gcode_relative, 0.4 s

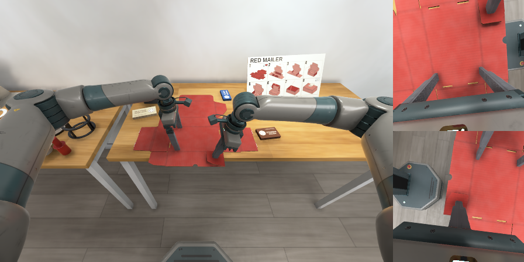R 495 -82 22, 0 25 -97, 100 0 0, 0. L 606 86 16, 0 -14 -99, -100 0 0, 128. Base. Head 0 46. Camera 131 -1 546, 69 0 -72, 0 -100 0

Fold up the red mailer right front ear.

T1 G91 G1 X57.3 Y-25.4 Z24.0 A-3.8 B-0.6 C2.8 S0.0
